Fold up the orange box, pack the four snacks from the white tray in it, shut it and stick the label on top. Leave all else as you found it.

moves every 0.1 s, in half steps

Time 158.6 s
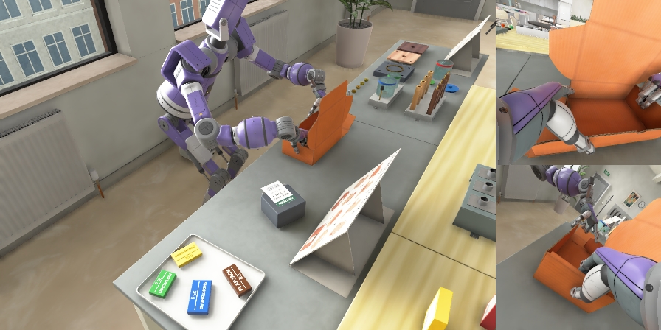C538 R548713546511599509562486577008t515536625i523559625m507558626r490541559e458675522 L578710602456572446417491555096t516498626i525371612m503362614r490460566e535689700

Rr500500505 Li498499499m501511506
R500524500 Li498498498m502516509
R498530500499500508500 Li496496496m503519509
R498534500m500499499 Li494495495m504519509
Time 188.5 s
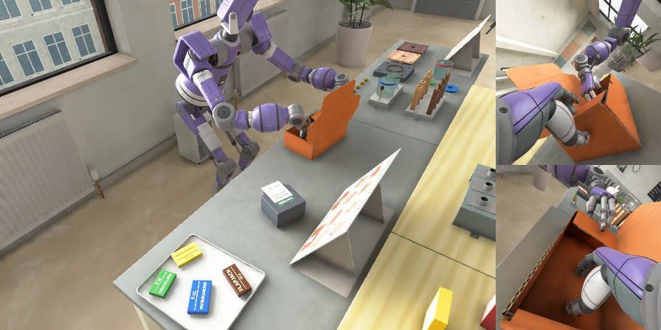C538 R563723570501600499581500559059t515511624i524585625m506585625r490540564e472677556 L592708601484578440536562570056t516481624i523399626m506421625r490460564e561691697

L505506490519520494500t500496500r500500499
L505506490519520494500
L505506490521520490500t499496499i500501500m500503500
L503508490525518488500
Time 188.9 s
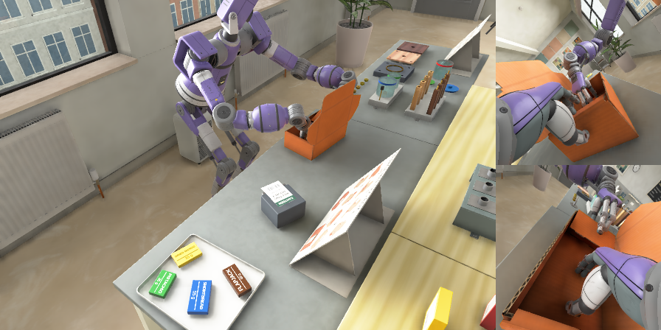C538 R563723570501600499581500559059t515511624i524585625m506585625r490540564e472677556 L593709600480587456552548571052t516478624i523401626m506423624r490460563e566685689

L503508492527518488500m500503500
L505506492527518488500t500497500i500501500m500503500
L505504492525514486500
L505504494525510484500
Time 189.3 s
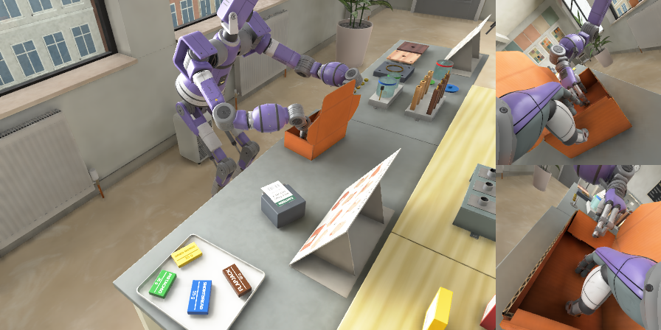C538 R563723570501600499581500559059t515511624i524585625m506585625r490540564e472677556 L593710600485596475564529571047t516476623i523402626m506425624r490460563e570678680

L505506494525510484500
L503506494525510486500
L503504494521508488500
L504504496517504489500
